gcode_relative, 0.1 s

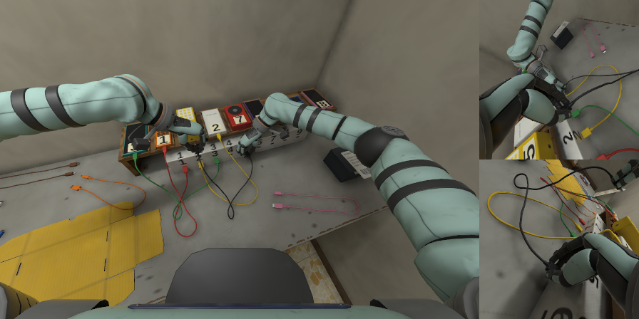R 509 -31 43, 0 0 -100, -37 93 0, 11, tips 14 26 104, 21 50 106, 6 51 105. L 420 124 179, 0 1 -100, -36 93 1, 6, tips 13 -29 104, 20 -47 106, 5 -47 105. Base. Head 0 48. Camera 122 0 534, 59 0 -81, 0 -100 0

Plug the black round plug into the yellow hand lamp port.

T1 G91 G1 X1.7 Y0.7 Z0.0 A0.0 B0.1 C0.2 S0.0
T1 M100 (middle) 0.0 -1.1 -0.1
T2 G91 G1 X-0.4 Y0.0 Z0.1 A0.0 B0.0 C0.0 S0.0
